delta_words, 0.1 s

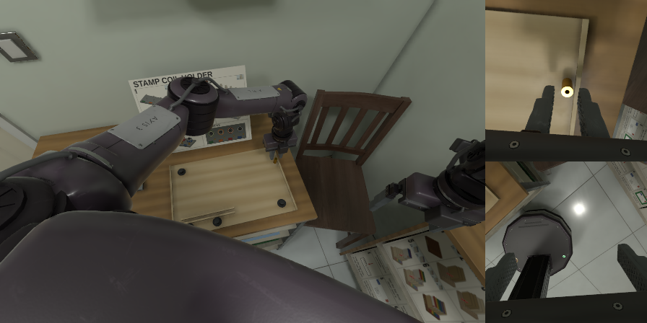R 342 432 132, 0 100 0, 93 0 -38, 110. L 129 668 442, 0 100 0, 97 0 22, 25. Base. Head 22 58. Camera 725, 0 85 53, 100 0 0

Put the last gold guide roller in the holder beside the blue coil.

R right 0 tipaway 0 L right 1 down 7 near 1 tipaway 0 B500500500
